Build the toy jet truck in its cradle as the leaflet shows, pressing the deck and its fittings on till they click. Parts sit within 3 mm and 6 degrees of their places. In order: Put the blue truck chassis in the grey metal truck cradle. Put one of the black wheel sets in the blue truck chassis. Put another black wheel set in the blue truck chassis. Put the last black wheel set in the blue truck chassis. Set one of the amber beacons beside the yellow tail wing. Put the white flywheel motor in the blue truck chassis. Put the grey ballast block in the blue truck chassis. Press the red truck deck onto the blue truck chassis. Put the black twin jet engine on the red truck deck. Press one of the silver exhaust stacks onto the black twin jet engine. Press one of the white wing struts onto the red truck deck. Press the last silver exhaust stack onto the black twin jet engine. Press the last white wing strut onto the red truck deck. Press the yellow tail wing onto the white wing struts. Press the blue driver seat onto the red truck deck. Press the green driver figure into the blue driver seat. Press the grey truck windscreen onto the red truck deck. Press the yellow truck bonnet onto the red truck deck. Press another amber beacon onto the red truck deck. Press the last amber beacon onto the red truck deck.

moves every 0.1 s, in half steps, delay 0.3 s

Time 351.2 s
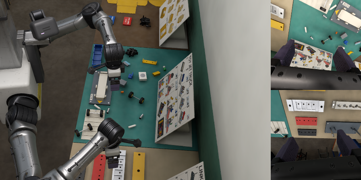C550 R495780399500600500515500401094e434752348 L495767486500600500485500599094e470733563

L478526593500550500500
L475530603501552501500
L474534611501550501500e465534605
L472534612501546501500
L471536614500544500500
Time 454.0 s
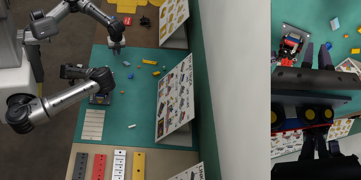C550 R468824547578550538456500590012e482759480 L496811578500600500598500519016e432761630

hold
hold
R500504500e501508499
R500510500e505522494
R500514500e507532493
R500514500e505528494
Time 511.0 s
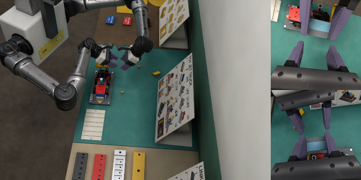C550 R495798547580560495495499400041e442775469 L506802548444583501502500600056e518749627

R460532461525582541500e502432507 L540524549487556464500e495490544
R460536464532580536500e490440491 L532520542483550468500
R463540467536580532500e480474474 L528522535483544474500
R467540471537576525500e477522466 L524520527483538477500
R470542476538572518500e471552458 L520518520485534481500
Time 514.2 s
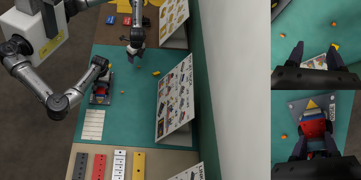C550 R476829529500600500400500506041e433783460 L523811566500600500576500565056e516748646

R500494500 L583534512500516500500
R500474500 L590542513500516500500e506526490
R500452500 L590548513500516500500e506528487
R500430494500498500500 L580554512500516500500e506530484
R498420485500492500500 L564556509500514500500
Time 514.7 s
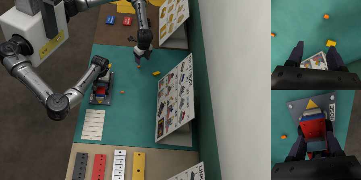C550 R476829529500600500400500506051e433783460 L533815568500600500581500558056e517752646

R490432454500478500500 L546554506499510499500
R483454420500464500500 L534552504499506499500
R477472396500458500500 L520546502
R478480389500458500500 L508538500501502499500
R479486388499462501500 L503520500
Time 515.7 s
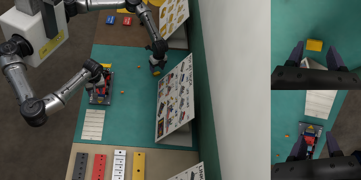C550 R470807498500600500406500465047e410771443 L557837572500600500590500545056e520765640

R485504417500470500500
R486508429499472499500
R488510438499476499500
R489514450499480501500
R492518464500486500500
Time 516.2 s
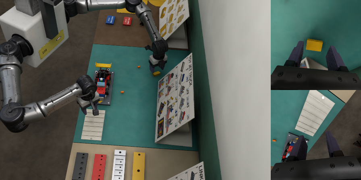C550 R465807472500600501420500439047e392771436 L557837572500600500589500545056e520765640

R496520475500492500500
hold
R501506496
hold
R500500500
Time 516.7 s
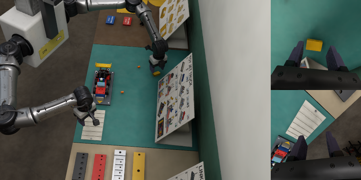C550 R463811460500600501431500428047e385772434 L557837572500600500589500545056e520765640

hold
hold
L497516500
L494532498
L494538498e500512494
L499530499
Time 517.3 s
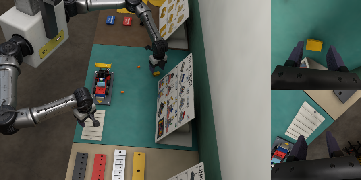C550 R463811460500600500431500428047e385773434 L557837572500600500589500545056e520765640

hold
hold
L500500500
L499500499500500500474
hold
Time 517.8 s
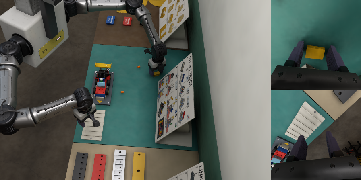C550 R463811460500600500431500428047e385772434 L556844571500600500589500545056e520768638

L500500500
hold
hold
hold
hold
hold
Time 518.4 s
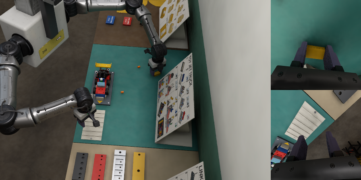C550 R463811460500600500431500428047e385772434 L556844571500600500589500545042e520768638

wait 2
L499478499500504500500
L493454496500510500500
L485438490500528500500
L474442485500548500500
L463448478500566500500e497468503
L456456474500578500500e498470496
L449464470500584500500
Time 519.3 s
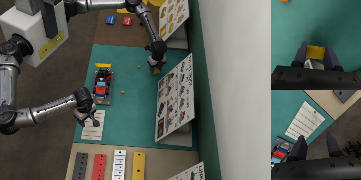C550 R463811460500600500431500428047e385772434 L555838571500600500592500540041e520764640

R500500500 L446468468501584501500
L443472465501584501500
L440476465500582500500e500486482
L437478463499580501500e500484479
L435480461499580501500e500486476
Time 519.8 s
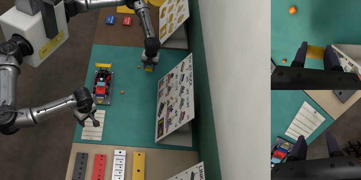C550 R463811460500600500431500428047e385772434 L543825564500600500596500470041e519758639

L432482459500578500500
L431486460500578500500
L430488459500578500500
L430492459501578501500e499492459
L430492459500576500500e497490455
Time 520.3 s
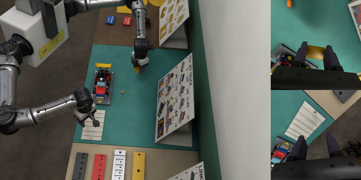C550 R463812460500600500431500428047e385772434 L527820554500600500552500415041e519755633

L430492459500576500500e497494455
L431496460500578500500e497500455
L432498459500580500500e496502451
L432500459499580501500e493502445
L434502460500580500500
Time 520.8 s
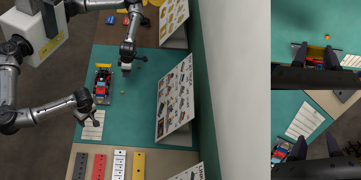C550 R463811460500600500431500428047e385772434 L509817543500600500486500401041e519754623

L437504463500580500500
L440506465500582500500
L444506469501578501500
L452508473500574500500e489506458
L459508474499566501500e489502464
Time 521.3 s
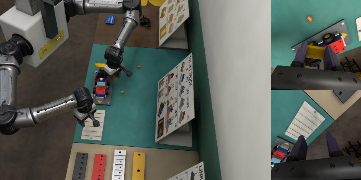C550 R463811460500600500431500428047e385772434 L494817534501600500429501430041e517755609

L462512477500558500500
L465518479500544500500
L468524482500530500500
L481530488500516500500
L493532496
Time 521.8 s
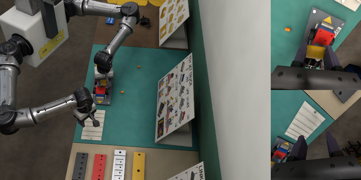C550 R463811460500600500431500428047e385772434 L480819526500600500400500492041e514757598

L500520500
hold
hold
L500500500
hold
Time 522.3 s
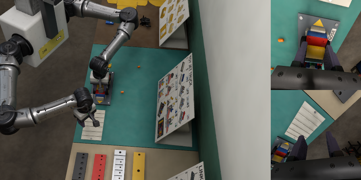C550 R463811460500600500431500428047e385772434 L475826523500600500400500507041e513761593

L500502500
L500504500500502500500
L500506500
L500508500
L500508500
L500510500
L500510500
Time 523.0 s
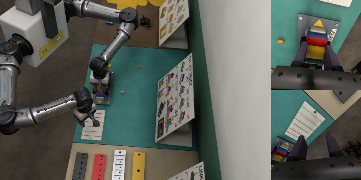C550 R463811460500600500431500428047e385772434 L475827523500600500400500507041e513762593

L500512500
L500510500
L500512500
hold
L499514501
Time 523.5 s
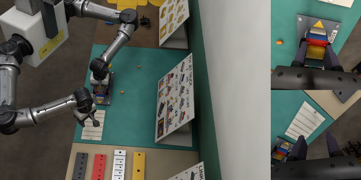C550 R463811460500600500431500428047e385772434 L475829523500600500400500507041e513763593

hold
hold
L501514501
L501518501
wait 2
L501510501500500500510
L500502503500500500506
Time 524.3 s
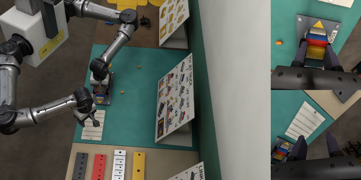C550 R463811460500600500431500428047e385772434 L475829523500600500400500507041e513763593

hold
L500496500
L501474499
L503454500500496500478e499464504
L514456505500472500500
L530474508500444500500
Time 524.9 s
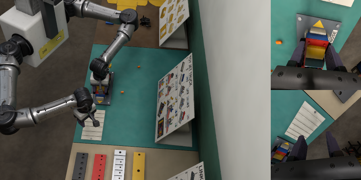C550 R463811460500600500431500428047e385772434 L475829523500600500400500507049e513763593

L546492512500424500500
L555502514500416500500
L560512516500414500500e512502535
L565518518500414500500e512504538
L568522517500416500500e510508533
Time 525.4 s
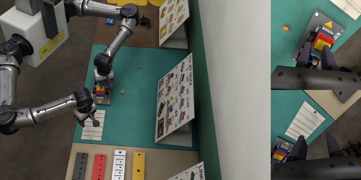C550 R463811460500600500431500428047e385772434 L482821525500600500406500467029e514758597

L568526517500418500500e509512529
L562528515500424500500
L555528514500428500500
L545528513500436500500
L538528512501442499500
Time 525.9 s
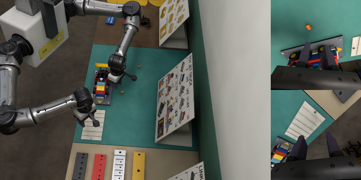C550 R463811460500600500431500428047e385772434 L499826530500600500454500411029e517760606

L530526508501452499500
L524526506499460499500
L519528503499474499500e502512504
L513530504500488500500e500510503
L507520501500496500500
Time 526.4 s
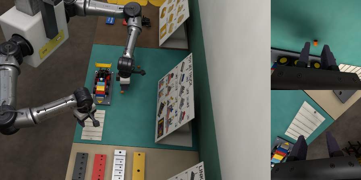C550 R463811460500600500431500428047e385772434 L509833532500600500504500400029e518764610

hold
hold
hold
Re501510499 L499516499500502500500
L494532498
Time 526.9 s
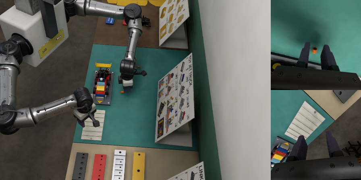C550 R462811460500600500431500428047e385772434 L512838533500600500513500401029e519767611

L494538498
L499524499
L503516500
hold
hold
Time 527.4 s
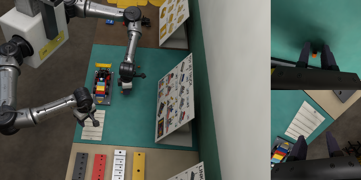C550 R462811460500600500431500428047e385773434 L511844533500600500512500401029e518771610

L497500500500500500471
hold
L500500500
hold
hold
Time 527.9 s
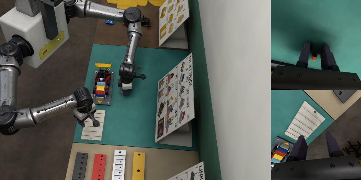C550 R463811460500600500431500428047e385773434 L511845533500600500512500401029e518772610

hold
hold
hold
hold
hold
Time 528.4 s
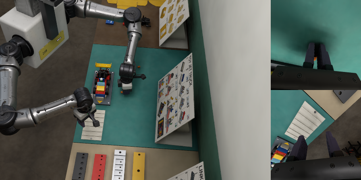C550 R463811460500600500431500428047e385773434 L511845533500600500512500401011e518772610

R505484512505502494479 L500478500
R509468529511506488500 L497456500500498503500
R516460552521510479500 L491434498498492511500e502466513
R523462571529512470500 L484426497497486521500
R528466592532514464500 L473416494493480532500
R530472607533514463500 L461418492492476539500
R535476617532514461500 L456422493489474539500
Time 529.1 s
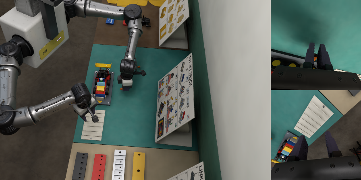C550 R465805467511599510428515432039e385772434 L510835532495600499516500401011e519768611

R538480617532514461500 L455432490488474538500e503494524
R537486608528512463500e526524507 L457444488488476535500
R534490600526512464500 L460452488488478532500
R532492587524510467500 L465462488488480529500
R530496578522510469500 L470470489489484525500
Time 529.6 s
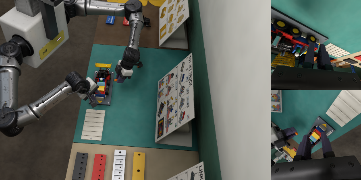C550 R473799495544584532433555450026e386777435 L500816530466593486537500407011e520765617

R528500565517508472500 L474474490491488516500
R526502552513508477500 L478480491495494509500
R524506540508504485500 L487488494
R520508529504502493500
R514506515503502497500
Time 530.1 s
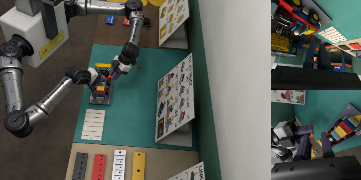C550 R481797515567562540447578467026e394786438 L492807528451582472550500413011e520767622

L500500500
hold
hold
R512508508
R525516514
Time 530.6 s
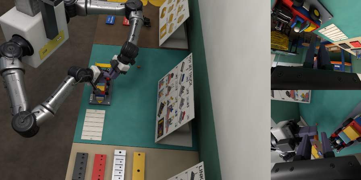C550 R485799520571558541450582471026e399791441 L491806527450582471550500413011e520767622

R526518515
R518514510e516502506
R509508505e509498502
hold
hold
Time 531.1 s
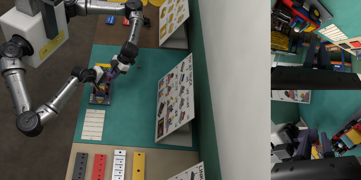C550 R489801522571558541450582471026e403793443 L491806527450582472550500413011e520767622

R500502500500500500474
hold
hold
R500500500
hold
hold
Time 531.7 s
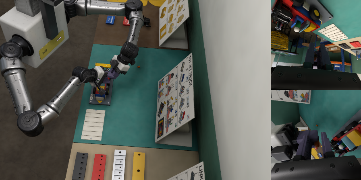C550 R489802522571557541450582471026e404793443 L491806527450582472550500413011e520767622

hold
hold
hold
hold
L500500500500498500515
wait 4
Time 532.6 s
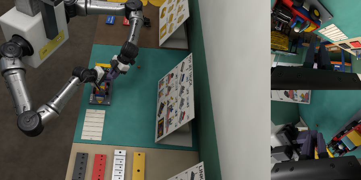C550 R489802522571557541450582471011e404793443 L491806527450582471550500413011e520767622

hold
R493496496499500501500 L506490502
R478486489499502504500 L518472510
R473490482491506516500 L534466522505500491500
R478508483481514537500 L546478538514500475500
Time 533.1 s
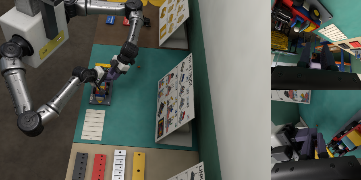C550 R489802522571558541450582471011e404793443 L491806527451582471551500414026e520766622

R487528488473520554500 L557496553520500462500e496446526
R488544492471524565500 L560512565523500459500
R487554491473524567500 L558522565523500462500
R485556492477522562500e566470534 L550526558522500463500
R487552494482520556500e557482535 L544526547518502468500
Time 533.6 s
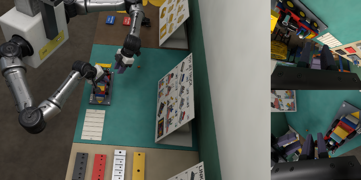C550 R484803519559576528431565468011e408785443 L499801534463590478551500414026e520759626

R491546495486518549500 L536524538515502471500
R494544498489514539500 L527524530513500477500
R494544498492510530500 L518524522509500484500
R496542499497506519500 L509520514507500493500
R497538500 L503510505503500497500
